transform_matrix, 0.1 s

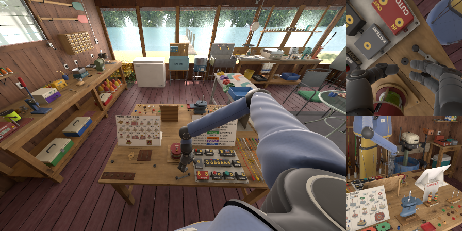R 522 -307 46, -1 -9 -100, -43 90 -8, 24, tips 0 -24 159, 15 22 160, -15 23 160. Base. Camera 137 -40 937, 72 -28 -63, -37 -93 0
matrix: -0.904 -0.428 -0.008 0.522 -0.426 0.900 -0.088 -0.307 0.045 -0.076 -0.996 0.046; gripper: 0.024; thumb: 0.000 -0.024 0.159; index: 0.015 0.022 0.160; middle: -0.015 0.023 0.160
base: 0.000 0.000 0.000

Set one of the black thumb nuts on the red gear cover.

matrix: -0.904 -0.427 -0.006 0.522 -0.425 0.901 -0.086 -0.308 0.042 -0.075 -0.996 0.041; thumb: 0.000 -0.025 0.159; middle: -0.015 0.022 0.160
